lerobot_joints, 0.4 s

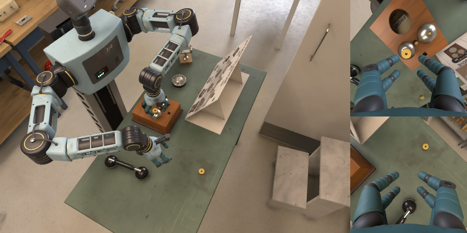R joints 93 49 -93 98 -85 64 -97, 546 -136 1004, 23 35 -91, 83 -56 0, 36, tips 19 -26 131, 19 26 131, -19 26 131, -19 -27 131. L joints 104 20 -98 105 -75 86 144, 382 11 1015, -5 4 -100, 50 87 1, 37, tips 19 27 131, 19 -26 131, -19 -26 131, -19 27 131. Torso joints 711. Base. Camera 877 -399 1953, -36 39 -85, 78 62 -5
{"right_j1.pos": 93.4, "right_j2.pos": 48.9, "right_j3.pos": -93.1, "right_j4.pos": 98.2, "right_j5.pos": -84.9, "right_j6.pos": 64.4, "right_j7.pos": -97.2, "right_grip.pos": 33, "right_thumb_x.pos": 18.7, "right_thumb_y.pos": -26.4, "right_thumb_z.pos": 130.9, "right_index_x.pos": 18.6, "right_index_y.pos": 26.3, "right_index_z.pos": 130.8, "right_middle_x.pos": -18.6, "right_middle_y.pos": 26.3, "right_middle_z.pos": 131.2, "right_ring_x.pos": -18.6, "right_ring_y.pos": -26.6, "right_ring_z.pos": 130.8, "left_j1.pos": 104.5, "left_j2.pos": 19.5, "left_j3.pos": -97.6, "left_j4.pos": 105.0, "left_j5.pos": -75.0, "left_j6.pos": 86.4, "left_j7.pos": 143.7, "left_grip.pos": 33, "left_thumb_x.pos": 18.6, "left_thumb_y.pos": 26.7, "left_thumb_z.pos": 131.0, "left_index_x.pos": 18.6, "left_index_y.pos": -26.2, "left_index_z.pos": 131.1, "left_middle_x.pos": -18.6, "left_middle_y.pos": -26.2, "left_middle_z.pos": 131.0, "left_ring_x.pos": -18.6, "left_ring_y.pos": 26.7, "left_ring_z.pos": 131.1, "t1.pos": 710.8, "forward.pos": 0.0, "left.pos": 0.0, "turn_left.pos": 0.0}

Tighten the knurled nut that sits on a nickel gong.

{"right_j1.pos": 93.4, "right_j2.pos": 48.8, "right_j3.pos": -93.1, "right_j4.pos": 98.1, "right_j5.pos": -84.9, "right_j6.pos": 64.4, "right_j7.pos": -97.2, "right_grip.pos": 32, "right_thumb_x.pos": 18.7, "right_thumb_y.pos": -26.6, "right_thumb_z.pos": 130.8, "right_index_x.pos": 18.6, "right_index_y.pos": 26.2, "right_index_z.pos": 130.9, "right_middle_x.pos": -18.6, "right_middle_y.pos": 26.7, "right_middle_z.pos": 131.2, "right_ring_x.pos": -18.6, "right_ring_y.pos": -27.0, "right_ring_z.pos": 130.9, "left_j1.pos": 103.6, "left_j2.pos": 21.0, "left_j3.pos": -101.2, "left_j4.pos": 108.9, "left_j5.pos": -79.8, "left_j6.pos": 80.3, "left_j7.pos": 165.0, "left_grip.pos": 33, "left_thumb_x.pos": 18.6, "left_thumb_y.pos": 26.1, "left_thumb_z.pos": 130.9, "left_index_x.pos": 18.6, "left_index_y.pos": -26.5, "left_index_z.pos": 131.2, "left_middle_x.pos": -18.6, "left_middle_y.pos": -26.7, "left_middle_z.pos": 131.0, "left_ring_x.pos": -18.6, "left_ring_y.pos": 26.4, "left_ring_z.pos": 131.5, "t1.pos": 710.8, "forward.pos": -0.1, "left.pos": 0.1, "turn_left.pos": 0.0}
